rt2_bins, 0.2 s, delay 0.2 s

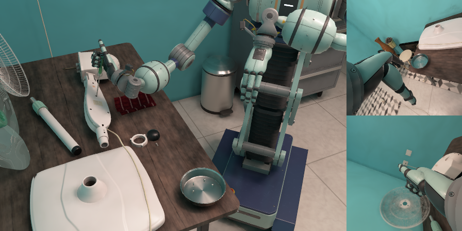R 498 -672 266, 39 -86 33, -91 -42 -1, 0, tips 67 94 79, 23 48 69, 5 47 68, -12 45 65. L 517 -41 298, 0 0 -100, -100 0 0, 96, tips 15 12 123, 21 -106 124, 4 -106 125, -13 -107 122. Camera 1496 97 982, -71 -29 -64, -38 93 0

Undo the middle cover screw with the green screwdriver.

0 135 137 127 121 140 169 255 128 128 128 128 128 128 128 128 128 128 128 128 128 128 128 128 128 128 0 128 128 128 128 128 128 128 128 128 128 128 128
